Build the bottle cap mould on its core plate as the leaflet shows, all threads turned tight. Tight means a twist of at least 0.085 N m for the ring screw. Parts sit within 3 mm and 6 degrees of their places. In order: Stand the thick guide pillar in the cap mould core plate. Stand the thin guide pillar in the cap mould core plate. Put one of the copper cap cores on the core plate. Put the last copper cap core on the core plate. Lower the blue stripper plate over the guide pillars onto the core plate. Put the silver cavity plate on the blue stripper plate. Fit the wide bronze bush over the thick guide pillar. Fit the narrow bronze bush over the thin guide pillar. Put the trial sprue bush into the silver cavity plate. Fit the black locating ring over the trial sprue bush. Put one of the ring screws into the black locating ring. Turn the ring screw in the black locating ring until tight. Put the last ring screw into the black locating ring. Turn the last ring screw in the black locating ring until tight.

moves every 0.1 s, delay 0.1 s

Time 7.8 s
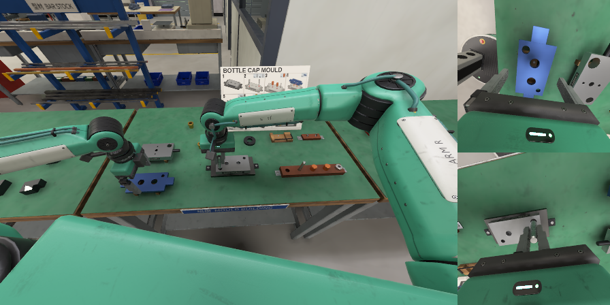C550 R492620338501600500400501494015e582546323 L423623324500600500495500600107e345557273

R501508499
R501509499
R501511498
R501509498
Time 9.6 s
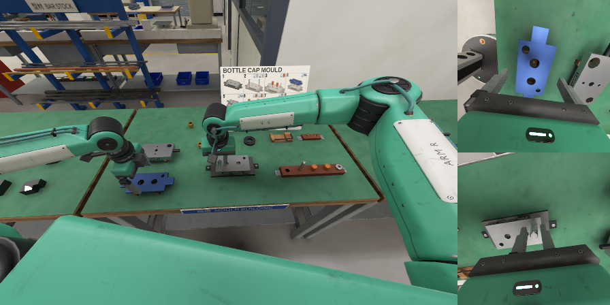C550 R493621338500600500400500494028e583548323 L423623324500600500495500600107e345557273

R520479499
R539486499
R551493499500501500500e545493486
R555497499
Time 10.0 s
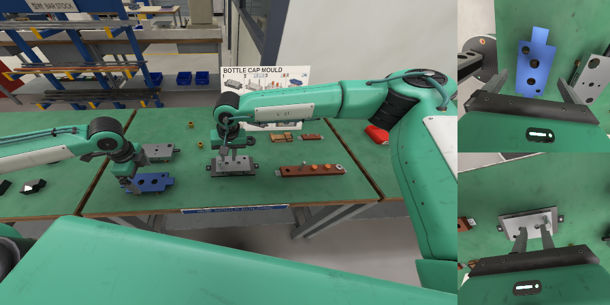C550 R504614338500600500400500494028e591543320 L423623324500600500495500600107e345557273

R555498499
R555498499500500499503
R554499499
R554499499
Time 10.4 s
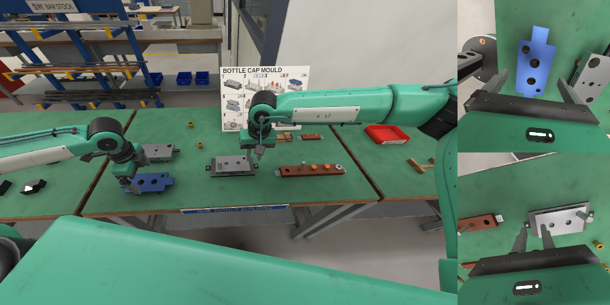C550 R527613338500600500400501494031e612542312 L422624324500600500495500600107e345557273

R555498499e541498470
R554498499
R554498499
R554499499
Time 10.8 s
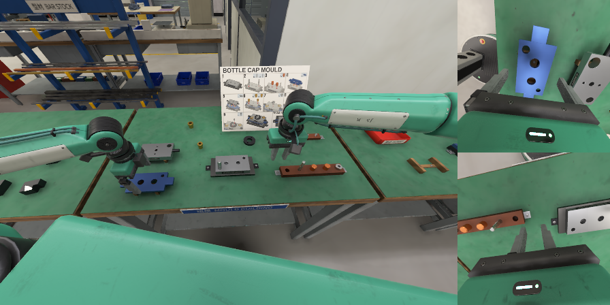C550 R550613338500600500400500494031e630542299 L422623324500600500495500600107e345557273

R552500499500501499500
R547503499
R532507499e515502481
R518510499e507503491
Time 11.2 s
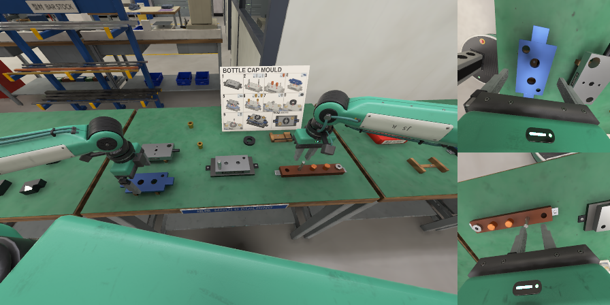C550 R571614338501600500400501495031e643544285 L422623324500600500495500600107e344557273

R507506499
R502502499
hold
hold
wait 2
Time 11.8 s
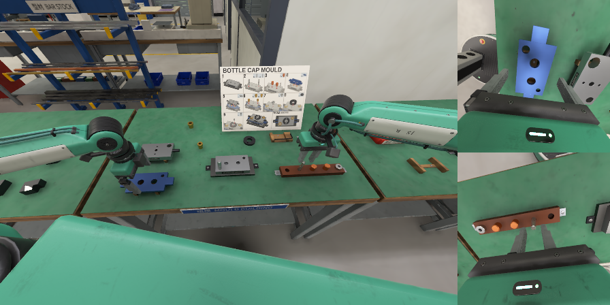C550 R574616338501600500400501495031e646545282 L422623324500600500495500600107e345557273

hold
R500506500
R500514501
R500519500
R501520499501499500500
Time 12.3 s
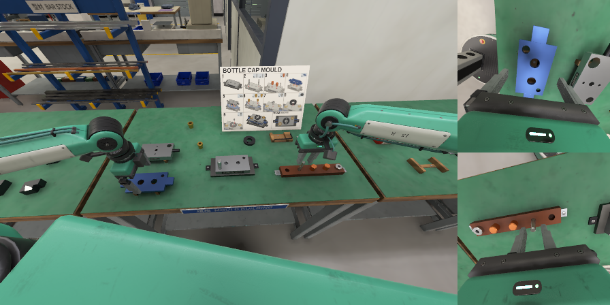C550 R573620339501600500400501495031e645546283 L422623324500600500495500600107e345557273

R501518499
R500514499
R500507499
hold
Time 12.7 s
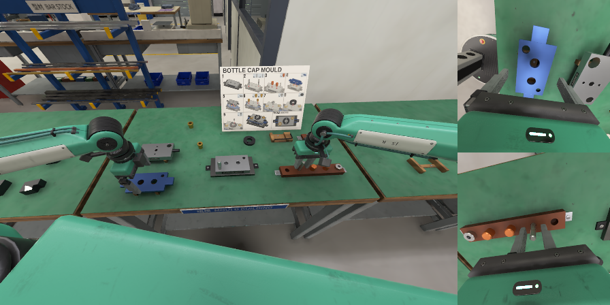C550 R573628339501600501400501494031e645550283 L422623324500600500495500600107e345557273

R500499499
R500499499500500500469
hold
hold
hold
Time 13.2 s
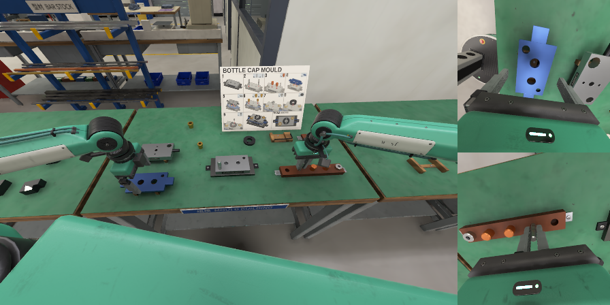C550 R573628339501600501400502494011e645550284 L422623324500600500495500600107e345557273

hold
hold
R500491499
R499482499
R495476500
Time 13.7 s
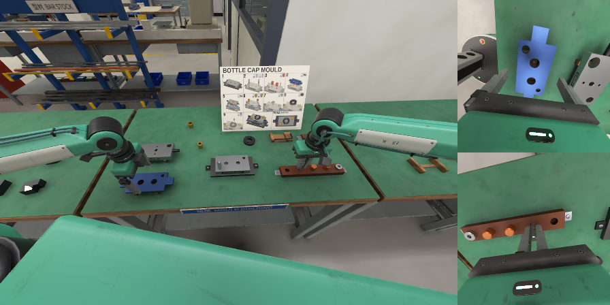C550 R573625339502600501400502494011e645550283 L422623324500600500495500600107e345557273

R486477502e492487509
R472483506e481489522
R458490509e474493531
R451495510e467497536
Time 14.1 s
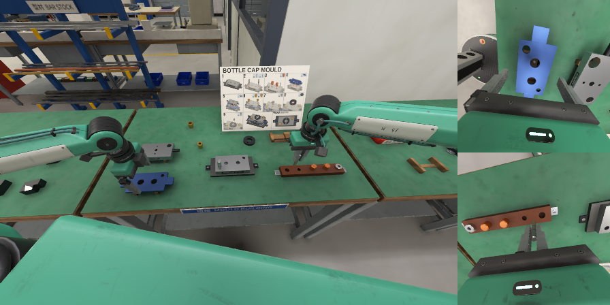C550 R565617341502600501400502494011e641545288 L422623324500600500495500600107e344557274

R451496511500500501500e464498535
R452497510e464500532
R452496510e462499530
R452496510e459500529
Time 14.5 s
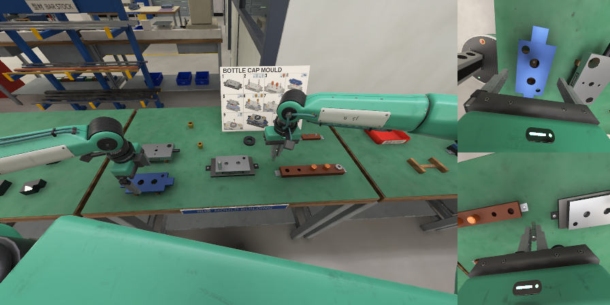C550 R543616346501600500400501494011e627544302 L422623324500600500495500600107e345557273

R453496510500500500500e459500526
R456498510e460501523
R461500508e463502519
R473505505500500501500
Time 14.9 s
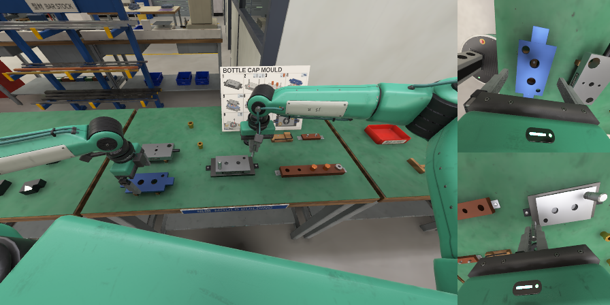C550 R523615350502600499400502494011e609544313 L422623324500600500495500600107e345557273

R486508502
R496506501
hold
hold
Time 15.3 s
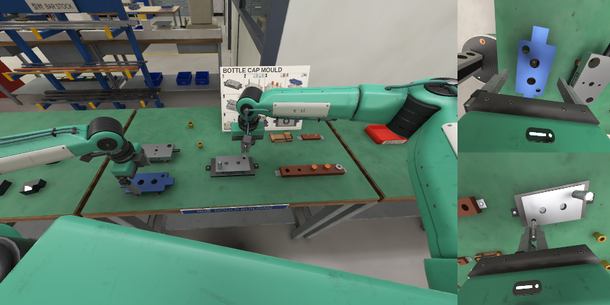C550 R517618352501600499400501494011e602545317 L423623324500600500495500600107e345557273

hold
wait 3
R500502498
R500506498
R501508498
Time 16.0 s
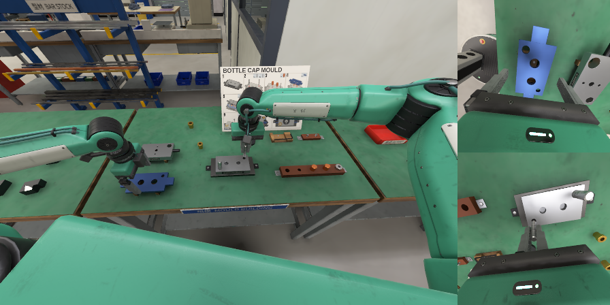C550 R517619352501600499400501494011e602546317 L423623324500600500495500600107e345557273

R501507499
R501507499
R501509499
R501510499
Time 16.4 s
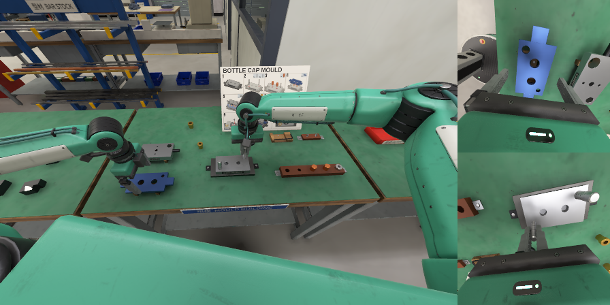C550 R517622351501600499400501494011e602548317 L423623324500600500495500600107e345557273

R501509499
R500505499
hold
hold
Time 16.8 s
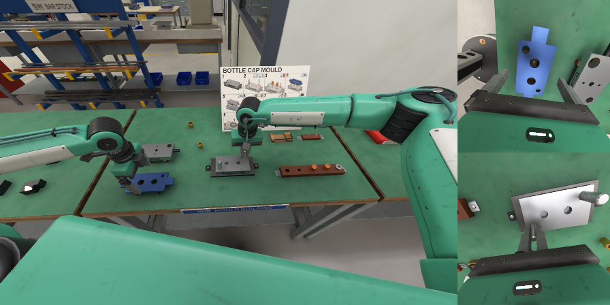C550 R517626351501600499400501494011e601550317 L423623324500600500495500600107e345557273

R501501499500500501513
hold
hold
hold
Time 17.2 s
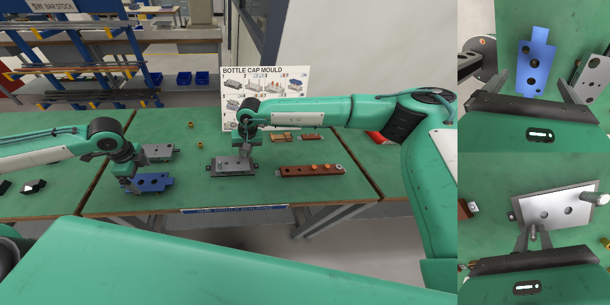C550 R517626351500600499400500495024e602550317 L423623324500600500495500600107e345557273

hold
hold
R501489499
R500479499
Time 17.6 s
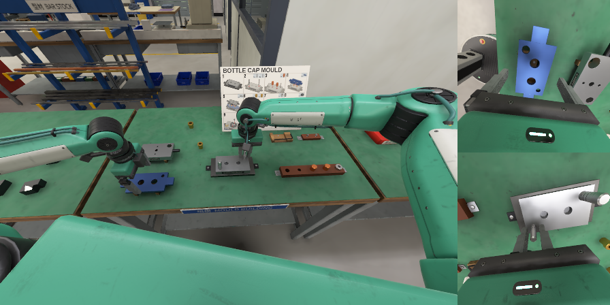C550 R517626351500600499400500495024e602550317 L423623324500600500495500600107e345557273

R500472498
R504472497
R519476496
R536483493500500500505
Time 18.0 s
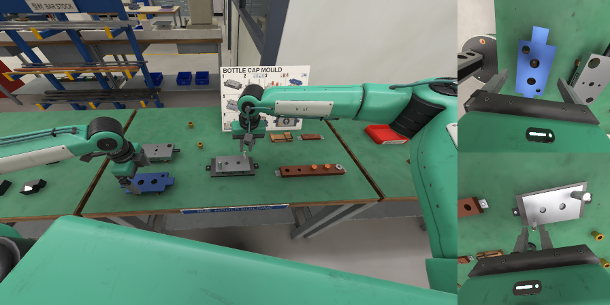C550 R519615351500600500400500494024e603545316 L423623324500600500495500600107e345557273

R549493491e539492478
R555501489501500499503e541498475
R556506489e543505472
R555507489500500500503e542505469
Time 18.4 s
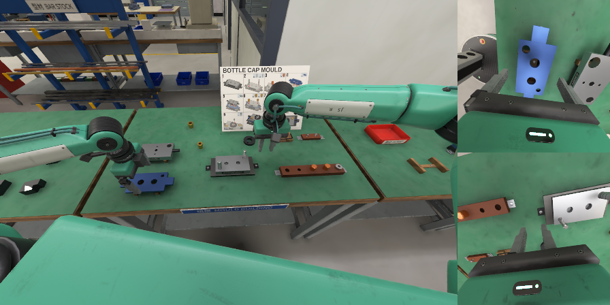C550 R542613347501600501400501495032e624543304 L422623324500600500495500600107e345557273

R555508489
R555508489500500499503
R555507490
R554508489500500499503
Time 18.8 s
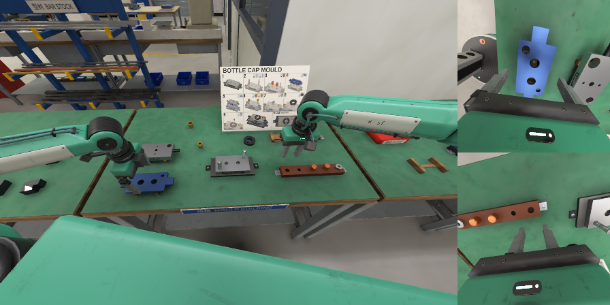C550 R563616344501600501400501494038e636545293 L422623324500600500495500600107e345557273

R552510490e527505465
R547512491
R534511493
R520511496
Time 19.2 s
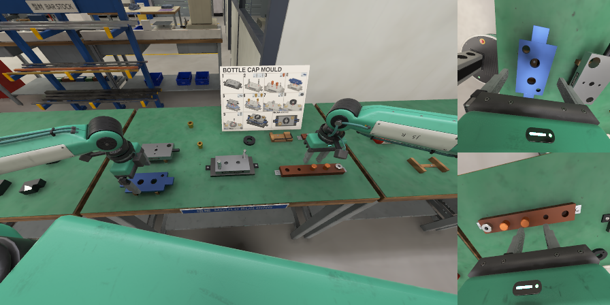C550 R584621340501600501400501495041e648547278 L422623324500600500495500600107e344557273

R509507498
hold
hold
hold
hold
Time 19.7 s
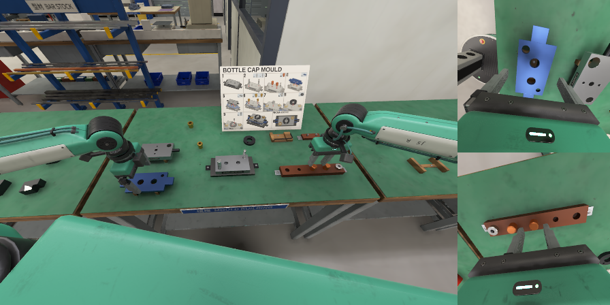C550 R587623340502600501400502494041e651549274 L422623324500600500495500600107e345557273

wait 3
R500508499501500500500
R499516499501500501500
R500518499
R500515499
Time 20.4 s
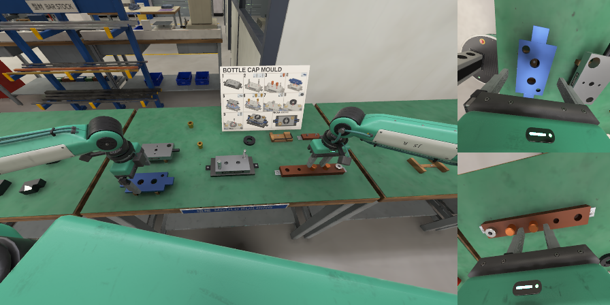C550 R587627340501600501400501494041e651551275 L422623324500600500495500600107e345557273

R500508500
R500502499
hold
R501499499500500500460
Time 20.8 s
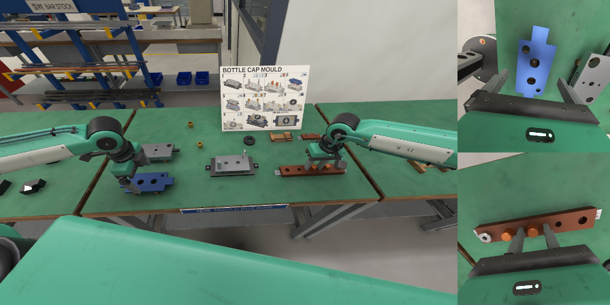C550 R587631340501600501400501494041e651552275 L422623324500600500495500600107e345557273

hold
hold
hold
hold
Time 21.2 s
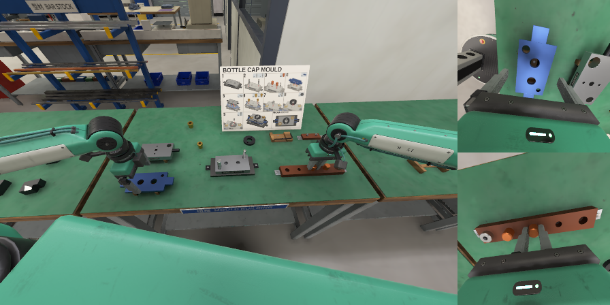C550 R587631340501600501400501494021e651552275 L422623324500600500495500600107e345557273

hold
R500490499
R498481499
R488478499e495488507
R475479500
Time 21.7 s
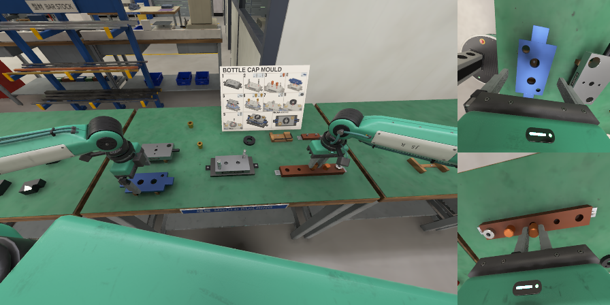C550 R586626340501600501400501495021e651551275 L422623324500600500495500600107e344557273

R461485502
R451492503
R447496503
R446496502e467496538
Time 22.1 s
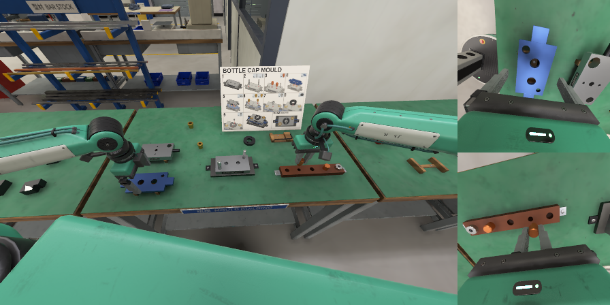C550 R569622341501600501400501494021e644548285 L422623324500600500495500600107e345557273

R446496502e466496536
R446496502e463497535
R447497502500500501500e461500533
R447497502e459500531
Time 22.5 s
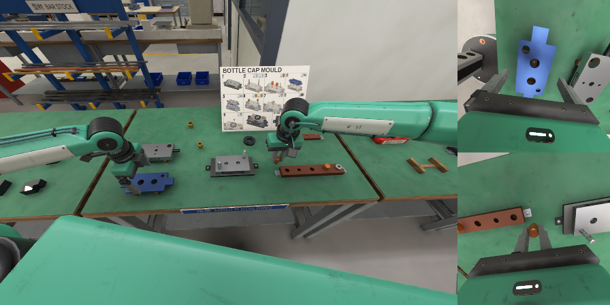C550 R545620342501600501400501494021e629546300 L422623324500600500495500600107e345557273

R447497502e457501529
R447497502e457501526
R447497502e454500524
R448498502
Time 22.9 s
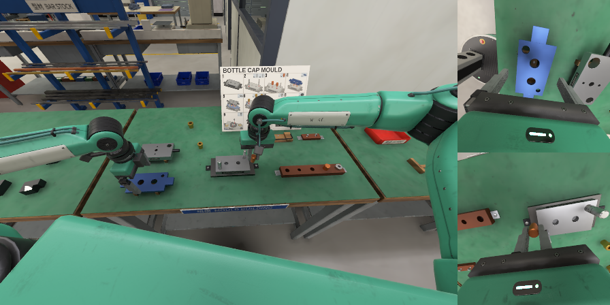C550 R522619343501600501400501495021e611546313 L422623324500600500495500600107e345557273

R450499502
R455502501
R468505501
R482507500
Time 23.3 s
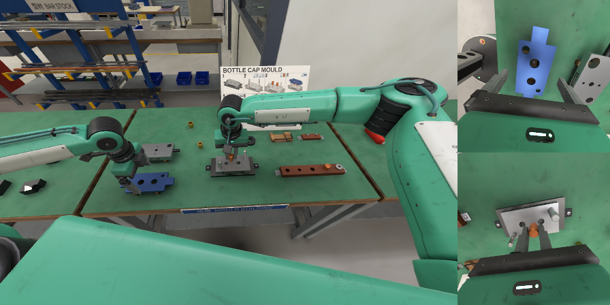C550 R502620344501600500400501494021e592547320 L423623324500600500495500600107e345557273

R493505499
hold
hold
hold
hold
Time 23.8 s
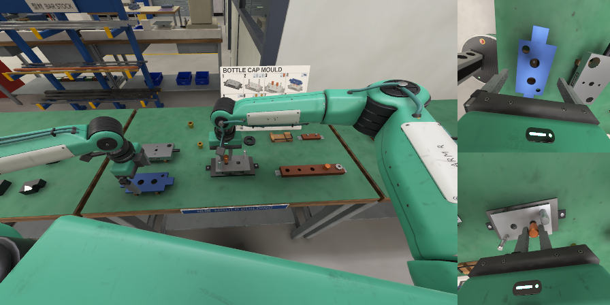C550 R498622344500600501400501495021e587549322 L423623324500600500495500600107e345557273

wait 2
R502503499499499500500
R502507499
R502509498
R501508498500500501500
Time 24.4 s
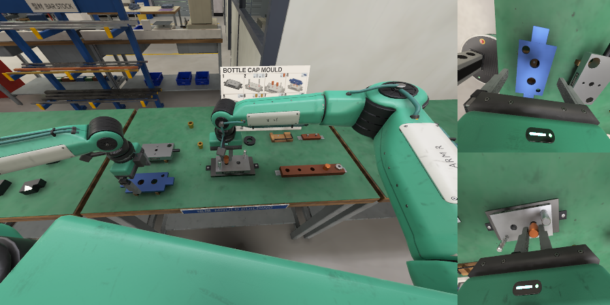C550 R499624344501600500400501494021e587550322 L423623324500600500495500600107e345557273

R501509499
R501509499
R501506498
hold
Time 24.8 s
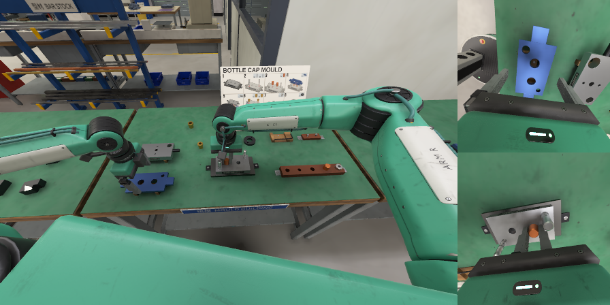C550 R499628344500600500400500494021e587553322 L423623324500600500495500600107e345557273

hold
R501502499499500500513
hold
R500500498500500500500
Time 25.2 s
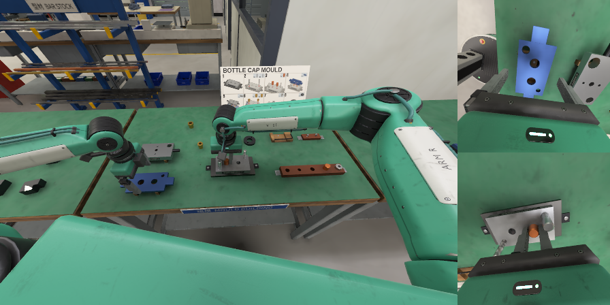C550 R499628345500600500400500494031e587553322 L423623324500600500495500600107e345557273

R500498498
hold
hold
hold
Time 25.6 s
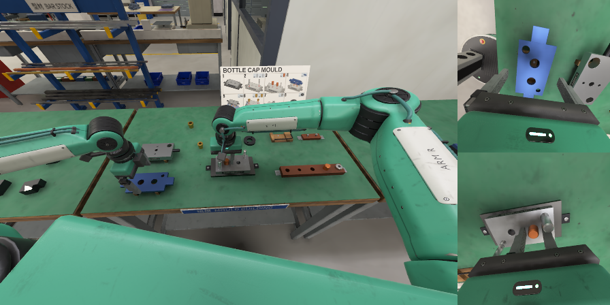C550 R499629344500600500400500494034e587553322 L423623324500600500495500600107e345557273

R501490499
R503480499
R512473498
R524473498
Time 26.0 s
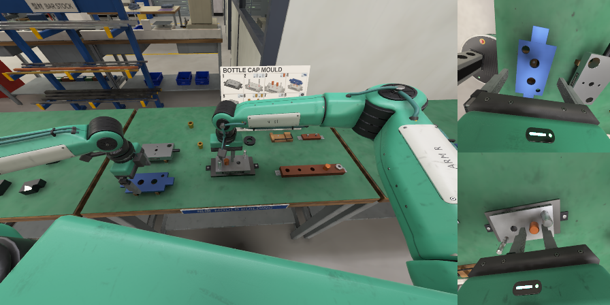C550 R500623344500600499400500494034e588551322 L423623324500600500495500600107e345557273

R539481498
R550492497500500500503e542492484
R556499496
R556500496
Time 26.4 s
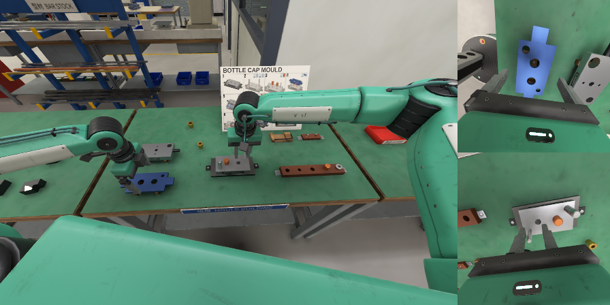C550 R517617344500600500400500494037e602546317 L423623324500600500495500600107e345557273

R556502496
R555501497500501499500
R556501496
R556501496e538499469
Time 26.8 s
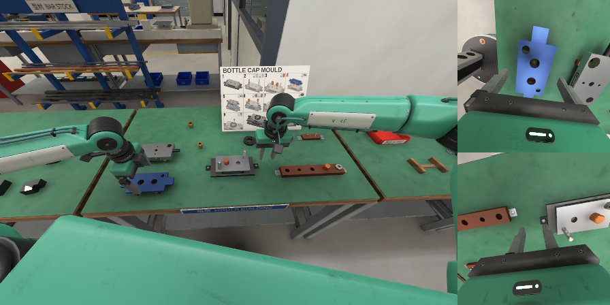C550 R541618343500600500400500494037e622546306 L422623324500600500495500600107e345557273

R556502496500500500503e536500467
R556501497e535502465
R556501497e530503466
R556502496
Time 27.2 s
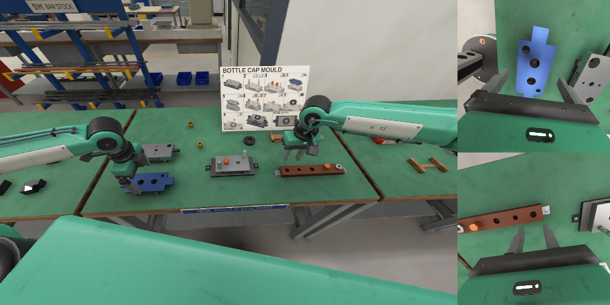C550 R568619342500600500400500494040e642547287 L422623324500600500495500600107e345557273

R555502496501500499500
R555502497
R553504497500500499503
R548506497e514503474
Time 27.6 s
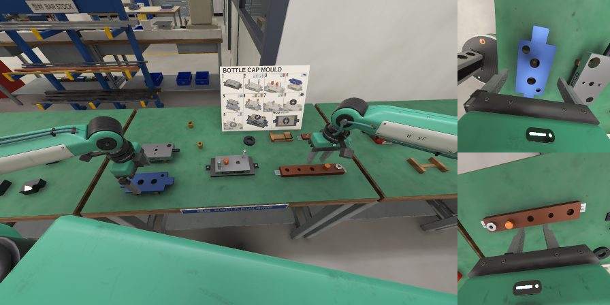C550 R588620341500600501400500494041e650548275 L422623324500600500495500600107e345557273

R534508498
R520509498
R509506499
hold
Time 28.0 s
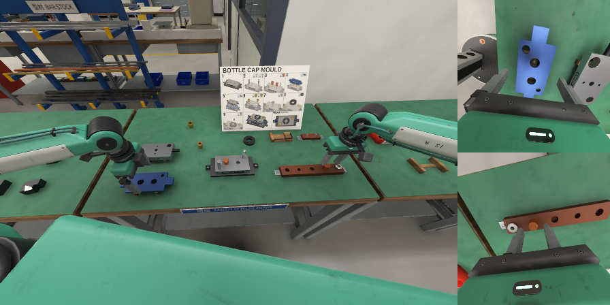C550 R601624340501600501400501494043e655550266 L422623324500600500495500600107e344557273

hold
hold
hold
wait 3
R499507499
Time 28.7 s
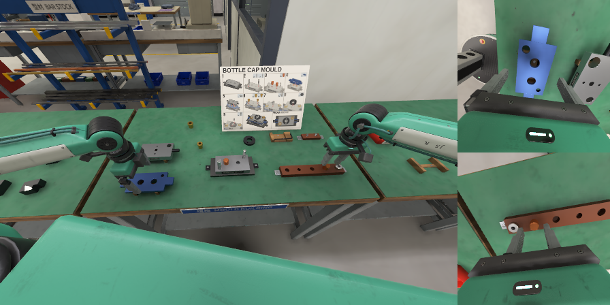C550 R601624341501600501400501494043e655550266 L422623324500600500495500600107e345557273

R498515499501501501500
R499518499
R500515499500500500500
R500508499
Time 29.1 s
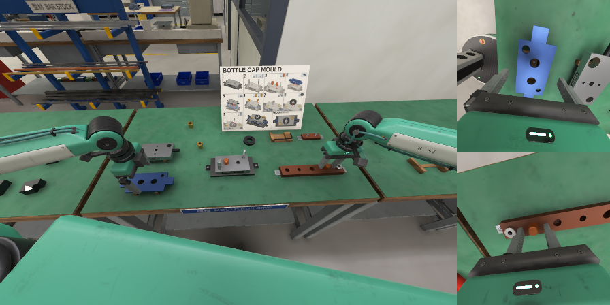C550 R601630341500600501400500495043e655552267 L422623324500600500495500600107e344557273

hold
hold
R500499499500500500460
R500499499500500500460
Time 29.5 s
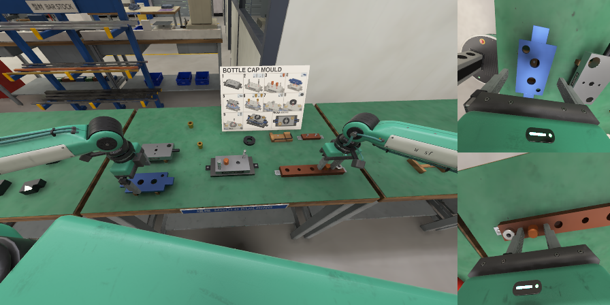C550 R601631341500600501400501495043e655553267 L422623324500600500495500600107e345557273

R500499499500500500461
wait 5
R499499499
hold
hold
R499490499
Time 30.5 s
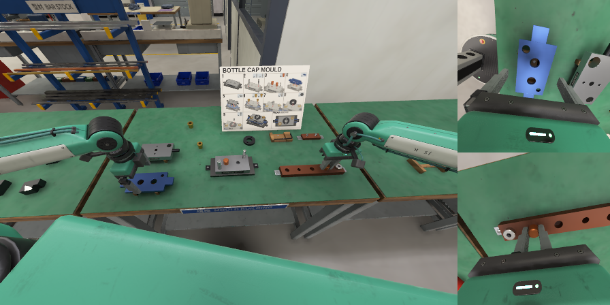C550 R601631341501600501400501495021e655553267 L422623324500600500495500600107e344557273

R497481499
R488475500
R477475500e493489513
R464479502e488488522
